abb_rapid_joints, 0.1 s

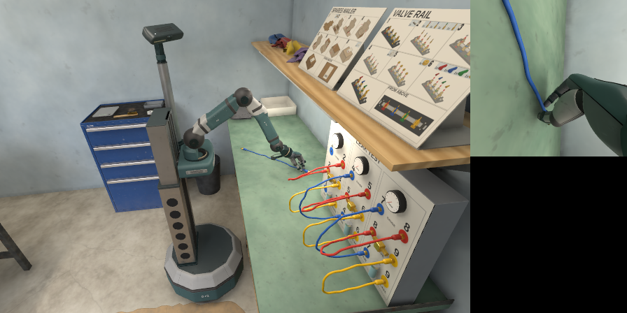R joints -2 48 107 -26 -52, 682 5 16, 41 -46 -79, 75 66 0, 5, tips 15 32 125, 15 61 126, 7 44 74. Torso joints 633. Base. Camera 190 -1246 909, 6 85 -52, 99 -10 -6
MoveAbsJ [-2.0,47.9,107.2,-26.1,-52.2], vmax, fine, tool0;
g_MoveTo 4.9;
Set_thumb [15.1,32.2,124.5];
Set_index [15.4,60.5,125.7];
Set_middle [6.6,43.6,73.9];
Set_torso [632.6];
Set_base [0.0,0.0,0.0];

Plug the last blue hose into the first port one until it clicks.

MoveAbsJ [-2.1,48.5,107.1,-26.8,-52.3], vmax, fine, tool0;
g_MoveTo 0.4;
Set_thumb [15.1,37.2,124.5];
Set_index [16.4,54.6,125.7];
Set_middle [6.5,43.6,74.0];
Set_base [0.2,-0.1,0.0];
